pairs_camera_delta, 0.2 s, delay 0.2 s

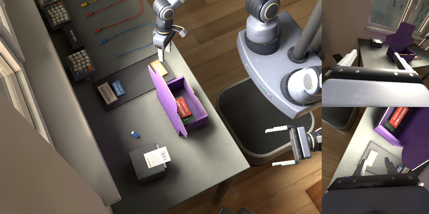R 17 -221 1528, 2 64 77, -43 70 -57, 55. L 400 145 1314, -99 14 6, -12 -95 30, 110. Base. Camera 1431, -4 -43 -90

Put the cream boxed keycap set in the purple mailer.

R: position x=-49 y=-11 z=+15 rotation rx=+2.5 ry=-14.9 rz=-7.8 grip=+40 | L: position x=+0 y=+0 z=+0
